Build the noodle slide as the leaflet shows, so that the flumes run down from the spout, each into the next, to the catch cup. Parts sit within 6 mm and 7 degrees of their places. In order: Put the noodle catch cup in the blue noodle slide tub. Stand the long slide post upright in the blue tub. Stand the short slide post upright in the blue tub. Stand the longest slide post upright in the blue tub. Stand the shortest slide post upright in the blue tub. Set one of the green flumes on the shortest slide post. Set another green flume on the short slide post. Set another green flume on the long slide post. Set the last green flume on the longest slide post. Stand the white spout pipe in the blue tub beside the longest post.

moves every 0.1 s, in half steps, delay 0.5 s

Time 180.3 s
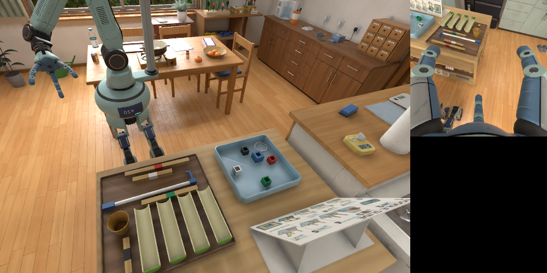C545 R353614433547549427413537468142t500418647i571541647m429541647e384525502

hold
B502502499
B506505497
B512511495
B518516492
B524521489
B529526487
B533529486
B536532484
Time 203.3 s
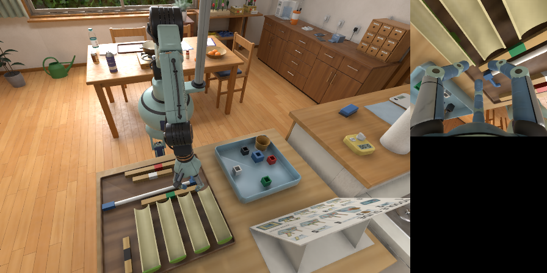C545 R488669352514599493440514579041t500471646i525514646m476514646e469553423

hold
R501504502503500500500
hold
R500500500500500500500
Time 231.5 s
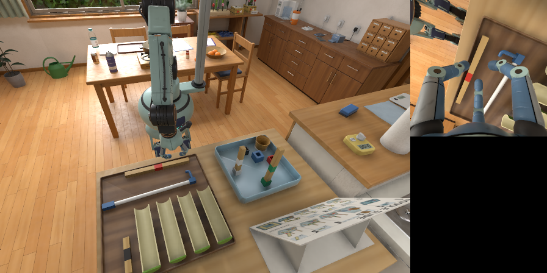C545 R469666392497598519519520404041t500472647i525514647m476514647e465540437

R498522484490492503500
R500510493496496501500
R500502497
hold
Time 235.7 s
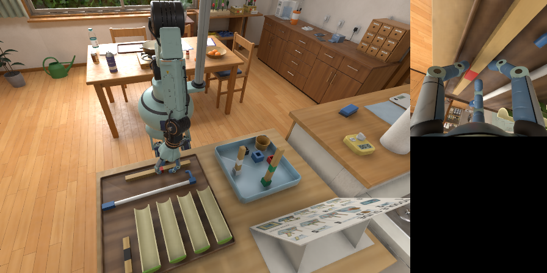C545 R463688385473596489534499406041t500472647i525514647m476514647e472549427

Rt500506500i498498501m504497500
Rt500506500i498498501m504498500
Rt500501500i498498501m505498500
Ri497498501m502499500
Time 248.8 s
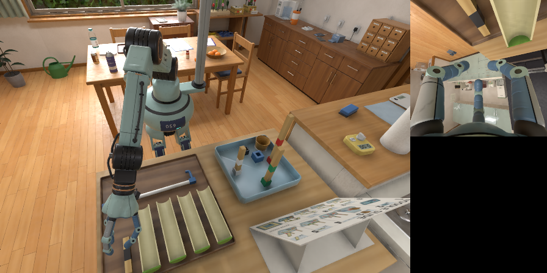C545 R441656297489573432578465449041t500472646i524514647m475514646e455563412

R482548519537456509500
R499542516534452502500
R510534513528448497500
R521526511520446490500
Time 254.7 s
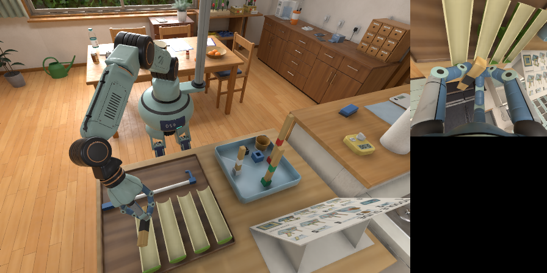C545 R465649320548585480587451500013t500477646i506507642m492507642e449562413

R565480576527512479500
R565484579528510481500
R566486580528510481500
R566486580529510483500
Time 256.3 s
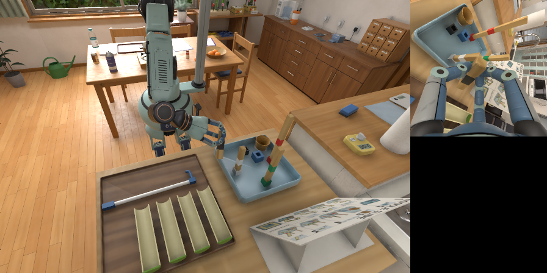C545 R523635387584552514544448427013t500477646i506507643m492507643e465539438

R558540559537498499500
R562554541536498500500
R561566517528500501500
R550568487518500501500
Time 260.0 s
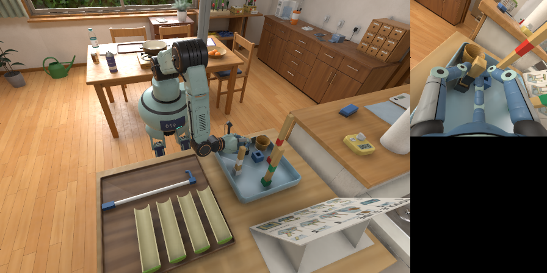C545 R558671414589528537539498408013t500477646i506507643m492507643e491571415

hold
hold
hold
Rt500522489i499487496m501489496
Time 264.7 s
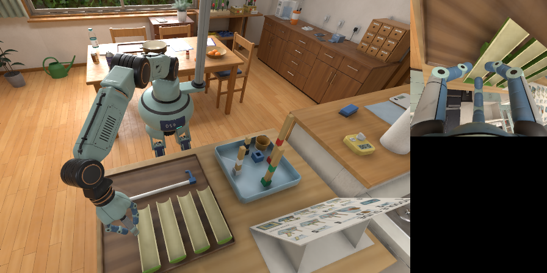C545 R448668312533593483591474533028t500478647i519511647m481511647e444581403

R518538494
R517542492
R512534493
R509528496
R508520497
R504512499
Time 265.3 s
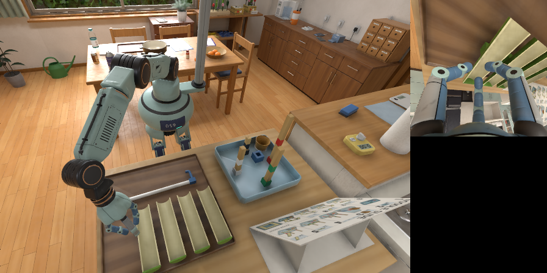C545 R449671312533593483591474533028t500478647i519511647m481511647e445583402

hold
hold
Rt500505500i494497500m505497500
hold
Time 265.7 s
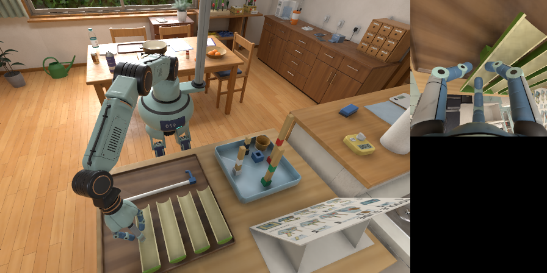C545 R452678310533593483591474533028t500478647i519511647m481511647e445588400

Rt500505500m505497500
Rt500505500i494497499m505497499
Rt500505500i494497499m505497499
Rt500505500m505497500
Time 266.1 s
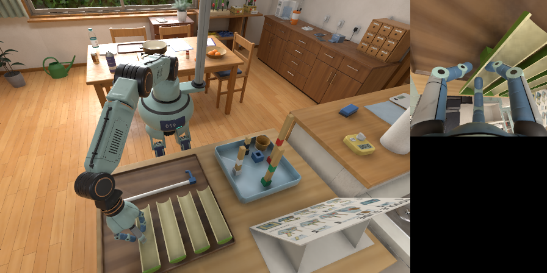C545 R452679310533593483591474533027t500479647i518510647m482511647e445588400

Rt500505500i496497500m504498500
Rt500500499i496497500m504498500
Ri496496500m505497500
Rt500500499i495495499
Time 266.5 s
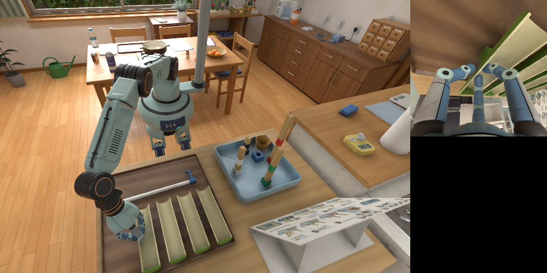C545 R452679310533593483591474533014t500485647i512507647m487507647e445588400

Rt500502500i498497499m502499499
Rt500508496i491493493m509495493
Rt500515493i483489487m516490488
Rt500518490i479486483m521488484
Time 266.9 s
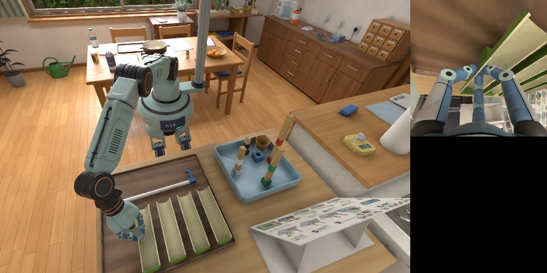C545 R452679310533593483591474533006t500486647i507506648m492505647e445588400

Rm520489485
R499492498
R499482498
R499472498498500501500
R499466498
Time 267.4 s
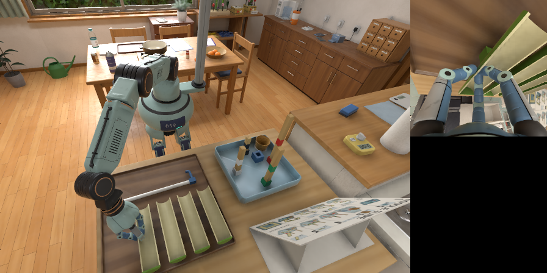C545 R452679310533593483591474533002t500488646i505505646m494504646e445588400

R499466498
R499470498
R500480500
R500486500
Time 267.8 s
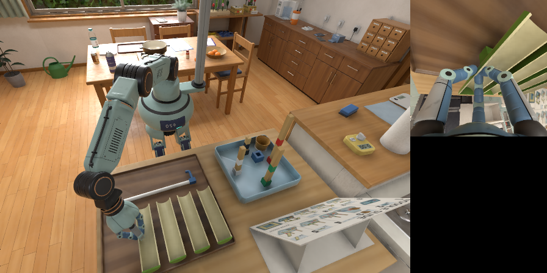C545 R452676310533593483591474533001t500489646i504505646m494504646e446586401

hold
hold
hold
R500486497497500500500
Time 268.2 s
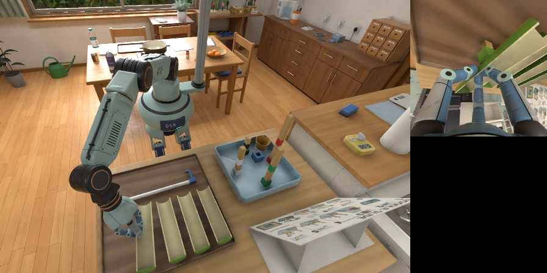C545 R452670310533593482591475534000t500489646i504505646m494503646e446583402

R500468497
R505448506498506501500
R513438520502512503500
R522436546511518504500
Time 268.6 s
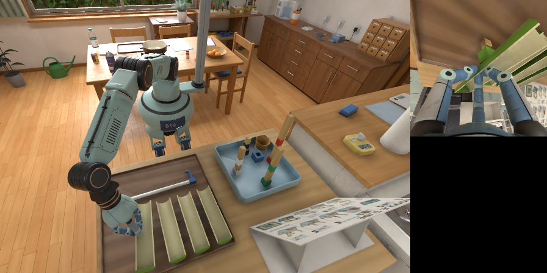C545 R452669310532593482591475534000t500489646i504505646m494503646e446582402

R531442567518524507500
R533454580520526507500
R536464586523528507500
R535472589522530509500
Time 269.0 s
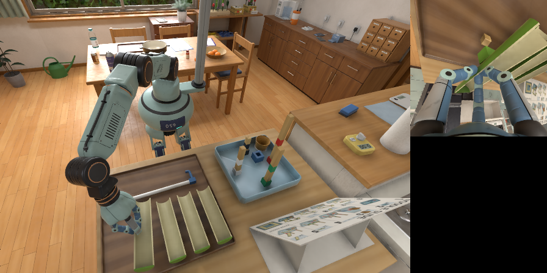C545 R452662310532593480591475532000t500489646i504505646m494503646e446578404

R535476589520528510500
R535480589520528513500
R536484590520530513500
R536484590517530515500
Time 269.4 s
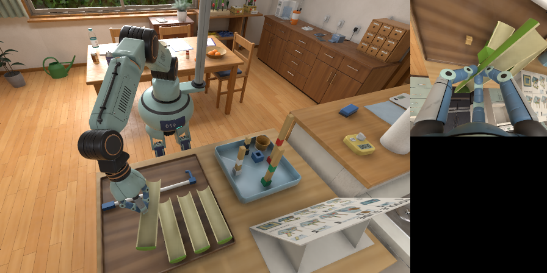C545 R459649326524596487597477511000t500489646i504505646m494503646e454557417

R538484592515530516500
R539486594512530519500
R539488591510530520500
R544490590506530521500
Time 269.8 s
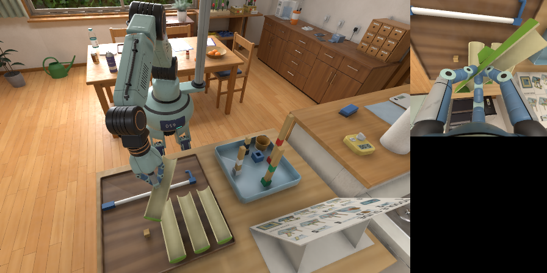C545 R466645343516599495598484489000t500489646i504505646m494503646e459548426

R545490589501528522500
R550490588496528521500
R556492583493528520500
R561494577487526520500
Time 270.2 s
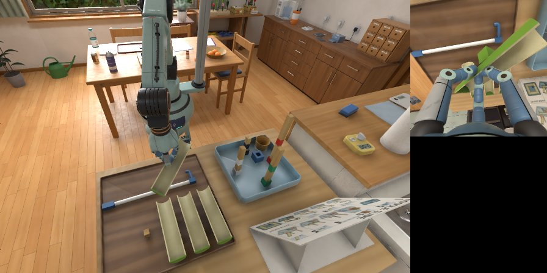C545 R475641365502600502593499463000t500489646i504505646m494503646e465537442

R566494570481524517500
R577496565476522511500
R585498558473520508500
R590500552472518503500
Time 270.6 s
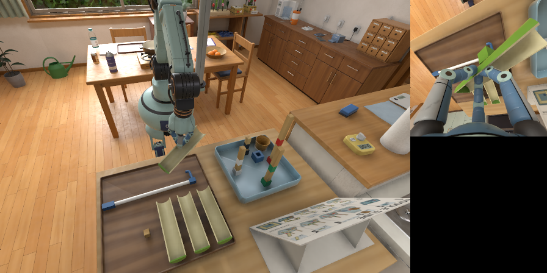C545 R484639382489599503584511446000t500489646i504505646m494503646e468532452

R592502545470516497500
R596504540470514493500
R596506537473512491500
R595508536475512487500
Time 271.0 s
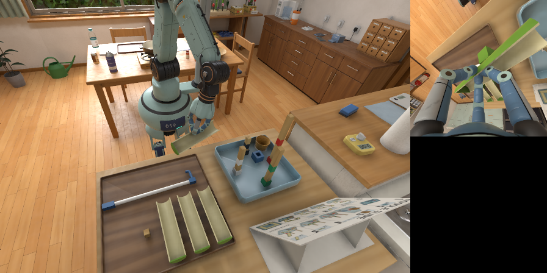C545 R499638397476597492571512431000t500489646i504505646m494503646e472529461

R595510536477510483500
R595512536478510481500
R592516535478510481500
R578528533483510485500
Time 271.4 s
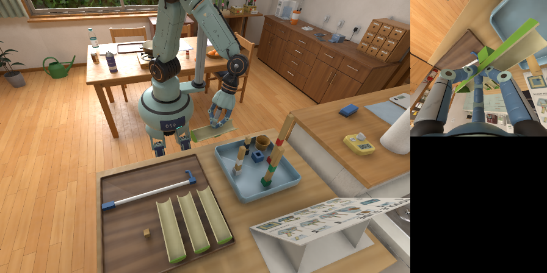C545 R519638407474593473562495422000t500489646i504505646m494503646e478530465

R557536529489508488500
R531532517
R508522507
hold
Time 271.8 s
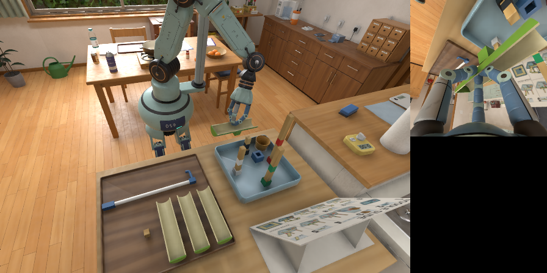C545 R543641415482588457553472420000t500489646i504505646m494503646e491534466

R499502498
hold
hold
hold
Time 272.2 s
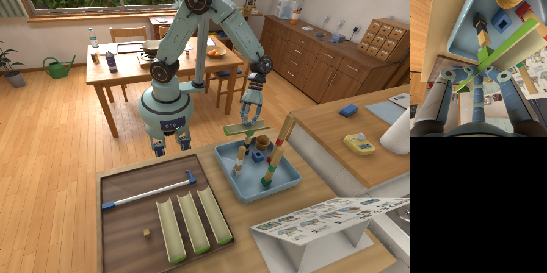C545 R554647420485586451547462420000t500489646i504505646m494503646e499538467

R500502500
R500508500499500498500
R502512499499502498500
R503510500
R503510500
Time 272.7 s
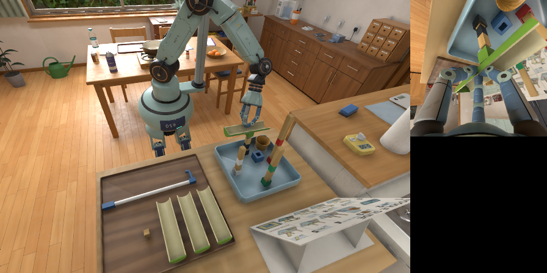C545 R554648420485586451547463420000t500489646i504505646m494503646e499538466

R500510500
R500510500
R500510500
R500512500
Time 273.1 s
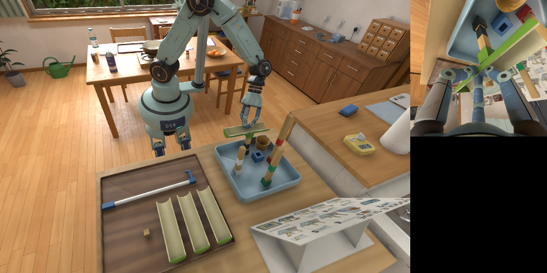C545 R554650420485586451546462420000t500489646i504505646m494503646e500538466

R500512500
R500510500499500498500
R500510500
R500510500
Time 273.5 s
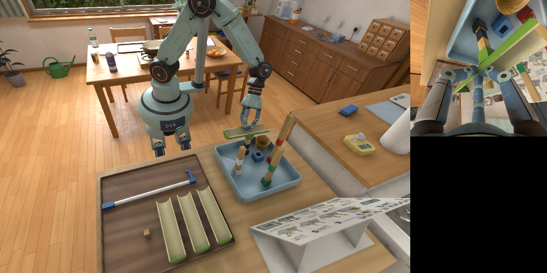C545 R554652420485586451546462420000t500489646i504505646m494503646e502539466

R500512500
R500512500
R500510500
hold
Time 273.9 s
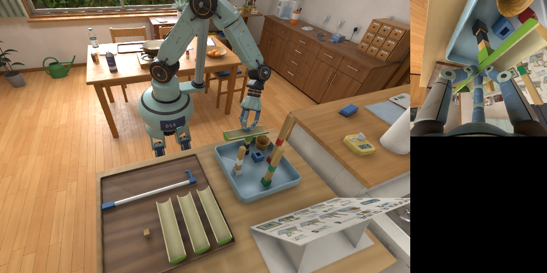C545 R554655420486586450546461420000t500489646i504505646m494503646e503540465

hold
hold
R500500500
hold
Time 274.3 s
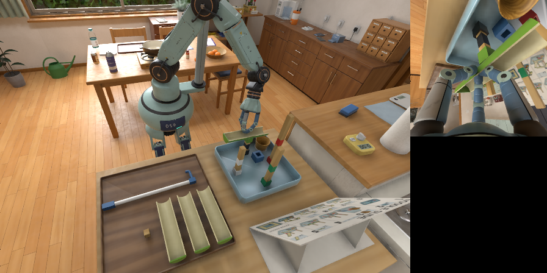C545 R554657420486586450546461420000t500489646i504505646m494503646e504541465

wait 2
R500500500
hold
Ri482487485
Rm519489485
Rt500512494i486489489m515491489
Rt500505498i496496496m504496496
Rt500499500i503501500m497500500
Rt500497500i506502500m495501500
Rt500495499i507502500m494502500
Rt500489500i514506501m488506501
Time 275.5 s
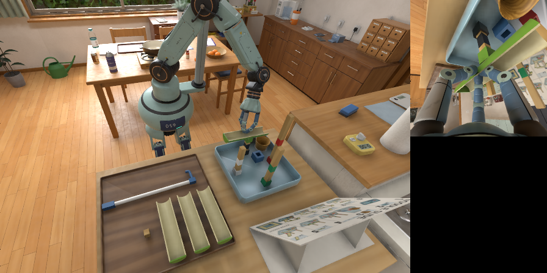C545 R554657420486586450546461420000t500489646i504505646m494503646e504541465

Ri511505501
Rt500496501i508503501m494504501
Ri503500500
R502490506
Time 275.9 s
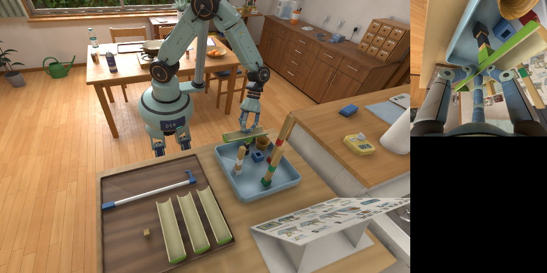C545 R554657420486586450546461420007t500486646i508506646m490505646e504541465

R504478512i501500500m500501500
R509460508499504496500i500501500
R513444500499510488500t500499500
R514436482498516481500
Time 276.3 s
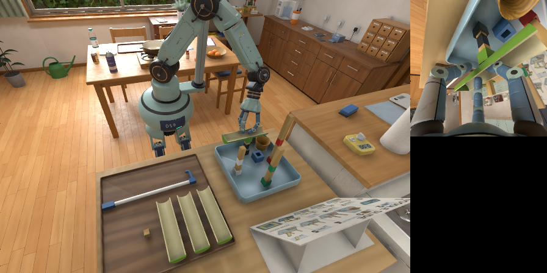C545 R554657420486586450546461420028t500478646i519511647m481510647e504541465

R509438463496522475500
R503444448496526475500
R496450442497528477500
R490460437496530478500
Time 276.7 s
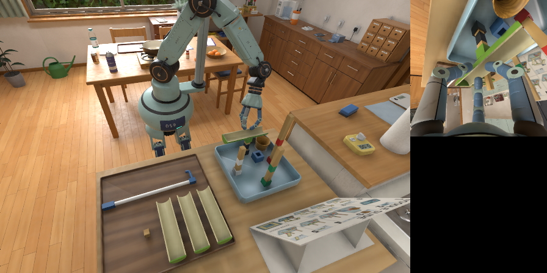C545 R556649422488586450541459419028t500479647i519511646m481511647e500538467

R485470434495530481500
R477480430497532482500
R471488426498534484500
R466498423499534486500
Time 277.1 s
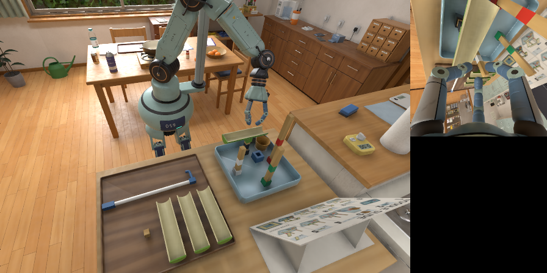C545 R557636411494587450517452414029t500478647i519511646m481511647e492534466

R462506421499534488500
R458516422499534488500
R458522422499534488500
R457530420498536491500
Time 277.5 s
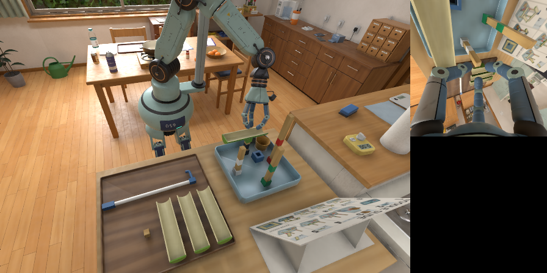C545 R553631398494586450493449414029t500478647i519511646m481511647e489534463

R458536422500536493500
R458542422500534490500
R456548423500534490500
R458554422497534490500
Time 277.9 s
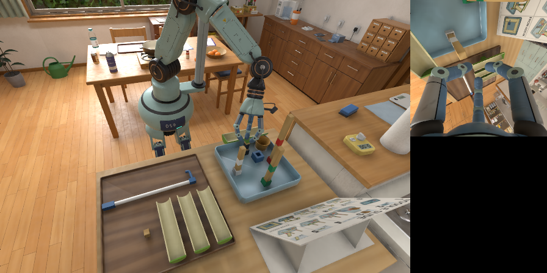C545 R544634381490587452466451420029t500478647i519511646m481511647e489536457

R462558424497534490500
R465564428499534488500
R469568433499534488500
R474568442497534487500
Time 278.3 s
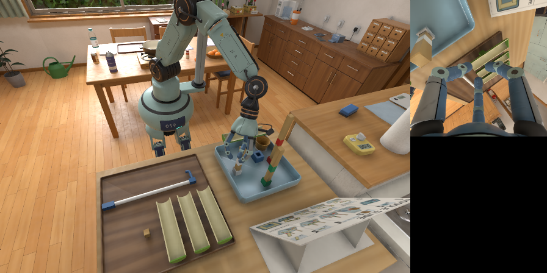C545 R533644362482588457440456434029t500478647i519511646m481511647e492544443

R480564455497530487500
R489546473497522490500
R496526488498512494500
R498510497499506496500
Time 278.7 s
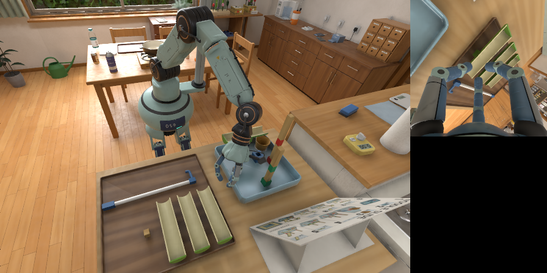C545 R524658346479590461421461453029t500478647i519511646m481511647e495556430

hold
hold
hold
R497520492497500500500
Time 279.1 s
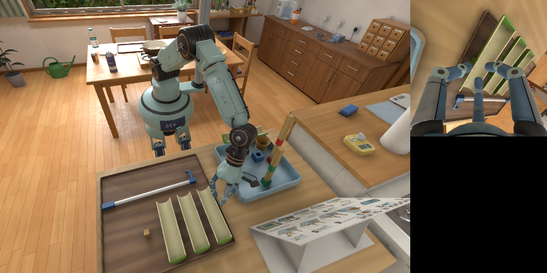C545 R521668339479591464411467468029t500478647i519511646m481511647e495564423

R492538486496500498500
R491542484
R492532486
R494528489
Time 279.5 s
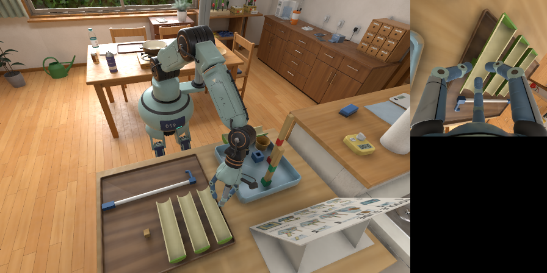C545 R521668339480591464411468469029t500478647i519511646m481511647e495564423

R497520492
R498512497
hold
hold
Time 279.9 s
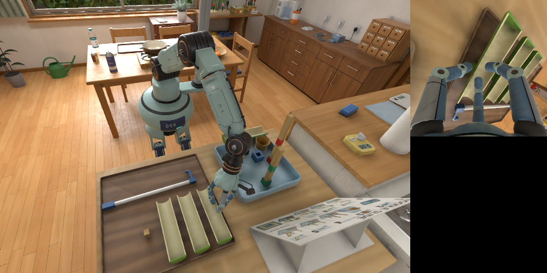C545 R520676336481591462410468469029t500478647i519511646m481511647e496569420

Rt500505500i496498500m505497500
hold
Rt500505500i496498500m505497500
Rt500505500i496497500m505497500
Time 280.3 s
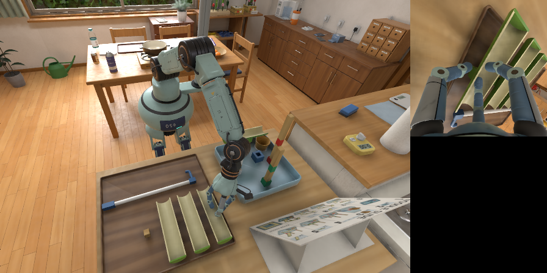C545 R519679335481591462410468470029t500478647i519511646m481511647e496571418

Rt500505500i496497500m505497500
Rt500505500i496497500m505497499
Rt500505500i496498500m506497499
Rt500501500i496498500m506496499
Ri495498500
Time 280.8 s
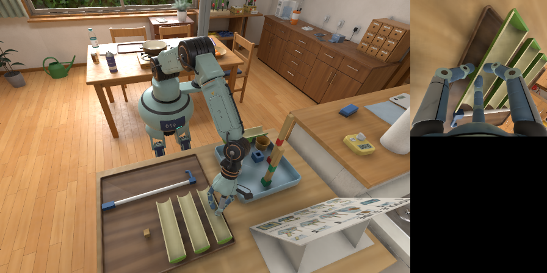C545 R519679335481591462410468469018t500484647i515509647m486508647e496571418

Rt500499499i495497500m505495499
Ri495497499
Rt500502499i498499499m501497499
Rt500509496i491495494m509493493
